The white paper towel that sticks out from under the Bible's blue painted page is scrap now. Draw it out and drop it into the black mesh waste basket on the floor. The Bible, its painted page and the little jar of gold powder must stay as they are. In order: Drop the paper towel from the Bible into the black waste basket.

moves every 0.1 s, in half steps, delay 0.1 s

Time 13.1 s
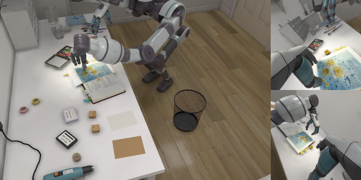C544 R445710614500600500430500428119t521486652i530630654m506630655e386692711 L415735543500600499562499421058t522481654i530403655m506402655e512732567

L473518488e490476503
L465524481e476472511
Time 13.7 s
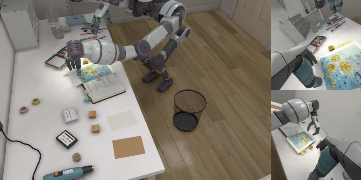C544 R445710614500600500430500428119t521486652i530630654m506630655e386692711 L406741538500600500562500421058t522481654i530403655m506402655e505724571

hold
L496502498
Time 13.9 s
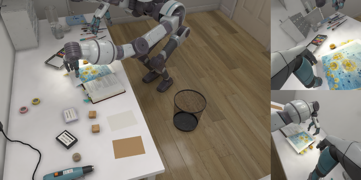C544 R445710614500600500430500428119t521486652i530630654m506630655e386692711 L403743537500600500562500421058t522481654i530403655m506402655e502721574

hold
hold
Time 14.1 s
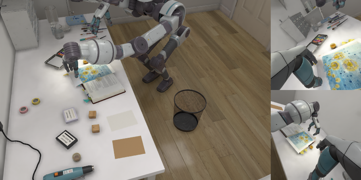C544 R445710615500600500430500428119t521486652i530630654m506630655e386692711 L403743537500600499562499421058t522481654i530403655m506402655e502721574

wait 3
L498500501
hold
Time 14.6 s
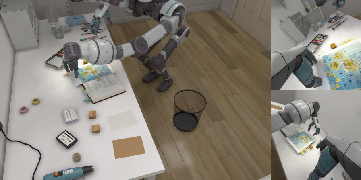C544 R445710615500600500430500428119t521486652i530630654m506630655e386692711 L403743537500600499562499421058t522481654i530403655m506402655e502722574

hold
hold
L501510502
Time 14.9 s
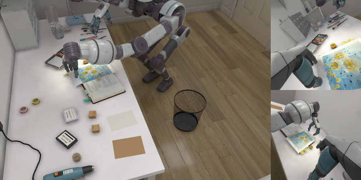C544 R445710614500600500430500428119t521486652i530630654m506630655e386692711 L403743537500600499562499421058t522481654i530403655m506402655e502721574

L501522502
L500536500
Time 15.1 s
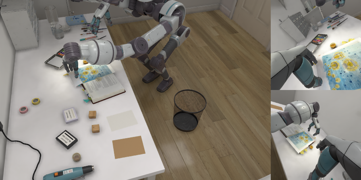C544 R445710615500600500430500428119t521486652i530630654m506630655e386692711 L403744537500600499562499421058t522481654i530403655m506402655e502722574

L497540500
L498538501
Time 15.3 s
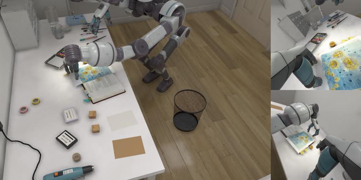C544 R445710614500600500430500428119t521486652i530630654m506630655e386692711 L403748537500600499562499421058t522481654i530403655m506402655e503725573

L498528501
L500522500
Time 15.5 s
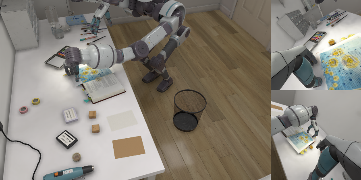C544 R444710614500600500430500428119t521486652i530630654m506630655e386692711 L403752537500600499562499421058t522481654i530403655m506402655e503728573

L500516500
L500510500
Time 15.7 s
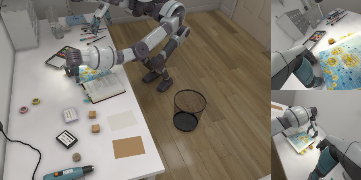C544 R445710614500600500430500428119t521486652i530630654m506630655e386692711 L403754537500600499562499421058t522481653i530403655m506402655e503730573

hold
hold
Li501499500
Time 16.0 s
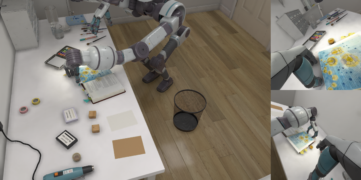C544 R445710615500600500430500428119t521486652i530630654m506630655e386692711 L403754538499600500562500421058t522482654i529404655m506402655e503730573

Lt500496500i500504500m500504500
Lt500495500i500505500m500505500
L500508500m500505500
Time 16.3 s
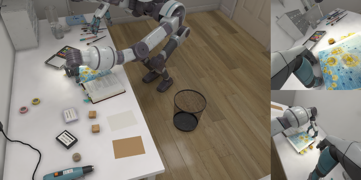C544 R445710615500600500430500428119t521486652i530630654m506630655e386692711 L403754538499600500562500421056t522480654i530404655m506404655e503730573

Lt500495500i500505500m500505500
Lt500496500i500505500m500505500
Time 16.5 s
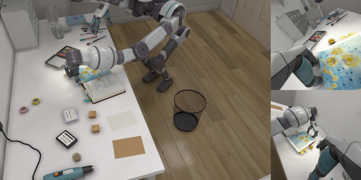C544 R445710615500600500430500428119t521486652i530630654m506630655e386692711 L403754538499600500562500421051t522478654i529406655m506407654e503730573

Lt500496500i500505500m500505500
Lt500495500i500506500m500505500
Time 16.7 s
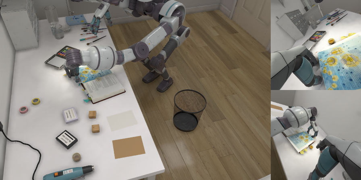C544 R445710615500600500430500428119t521486652i530630654m506630655e386692711 L403754538499600500562500421046t522475654i529407655m506410655e503730573

Lt500495500i500506500m500505500
Lt500495500i500506500m500505500
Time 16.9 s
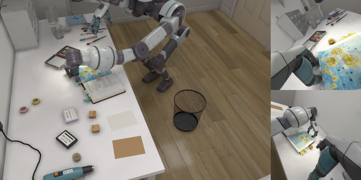C544 R445710615500600500430500428119t521486652i530630654m506630655e386692711 L403754538499600500562500421040t522472654i529410655m506414655e503730573

Lt500495500i500506500m500505500
Lt500495500i500507500m500505500
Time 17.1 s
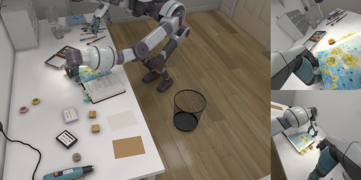C544 R445710615500600500430500428119t521486652i530630654m506630655e386692711 L403754538499600500562500421036t522470654i529411655m506416655e503730573

Lt500495500i501507500m500505500
Lt500495500i501507500m500505500
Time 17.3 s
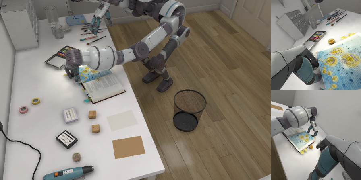C544 R445710615500600500430500428119t521486652i530630654m506630655e386692711 L403754538499600500562500421030t522468654i529414655m506419655e503730573

Lt499495500i500508500m500505500
Lt499494500i500508500m500505500
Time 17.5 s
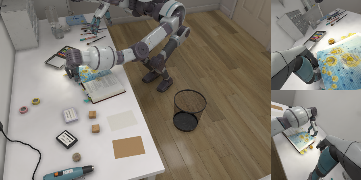C544 R445710615500600500430500428119t521486652i530630654m506630655e386692711 L403754538499600500562500421025t522465654i530417655m506422655e503730573

Lt500494499i500508499m500505500
Lt500494500i500509499m500505500
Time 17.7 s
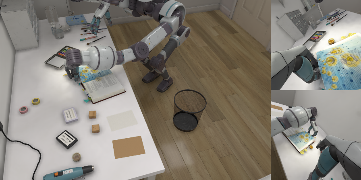C544 R445710615500600500430500428119t521486652i530630654m506630655e386692711 L403754538499600500562500421016t521461654i530423655m506426655e503730573

Lt500494499i500508499m500505499
Lm500506500
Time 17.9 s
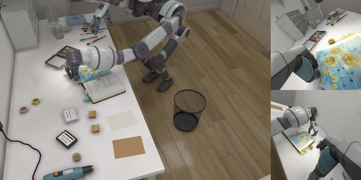C544 R445710615500600500430500428119t521486652i530630654m506630655e386692711 L403754538499600500562500421011t521458654i530426655m506428655e503730573

Lt500495500i500506500m500505500
Lt500496500i500505500m500505500
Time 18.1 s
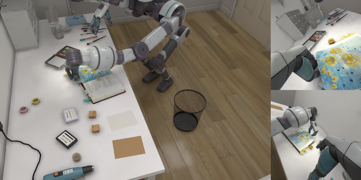C544 R445710615500600500430500428119t521486652i530630654m506630655e386692711 L403754538500600499562500421005t521456653i530430655m506431655e503730573

Lt500496500i500505500m500505500
Lt500495500i500506500m500505500
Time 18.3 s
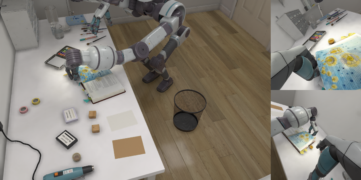C544 R445710615500600500430500428119t521486652i530630654m506630655e386692711 L403754538500600499562500421000t521454654i530433655m506434655e503730573

Lt500494500i500506499m500505500
Li500503499
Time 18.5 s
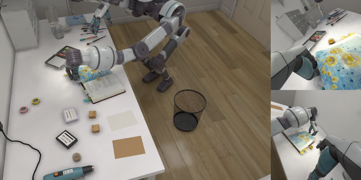C544 R445710615500600500430500428119t521486652i530630654m506630655e386692711 L403754538500600499562500421000t521453654i530434656m506437655e503730573

Lt500491497i500508497m500503498
Lt502478492i499517494m500508496
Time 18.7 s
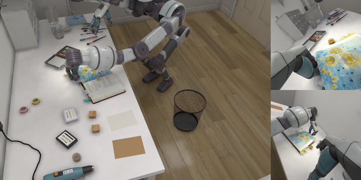C544 R445710615500600500430500428119t521486652i530630654m506630655e386692711 L403754538500600499562500421000t521453655i530434656m506438655e503730573

Lt504467486i498525490m501511494
Lt504463483i498527488m501512494
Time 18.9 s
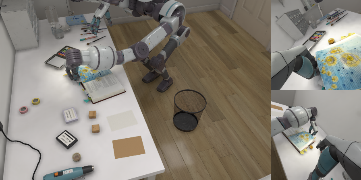C544 R445710615500600500430500428119t521486652i530630654m506630655e386692711 L403754538500600499562500421000t521452654i531435656m506440654e503730573

hold
hold
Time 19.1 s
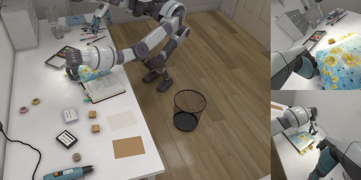C544 R445710615500600500430500428119t521486652i530630654m506630655e386692711 L403754538500600499562499421000t521452654i530436655m505441654e503730573

hold
Lm503508495
L498508497498500501500
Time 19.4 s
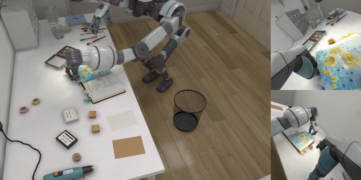C544 R445710615500600500430500428119t521486652i530630654m506630655e386692711 L403754538500600499562499421000t521452654i530435656m504442653e504730573

L492506493497500502500
L484504489493500508500
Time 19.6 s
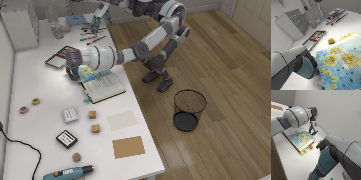C544 R445710615500600500430500428119t521486652i530630654m506630655e386692711 L403754538500600499562499421000t521452654i530435656m507441654e504730573

L477500487491500512500
L471496482488500517500
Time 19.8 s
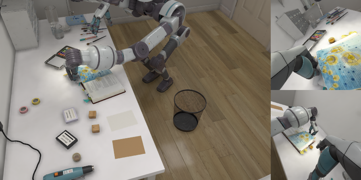C544 R445710615500600500430500428119t521486652i530630654m506630655e386692711 L401754537497600497562499421000t521452654i530436655m508440654e503730573

L464492480484500522500
L457488477481502525500
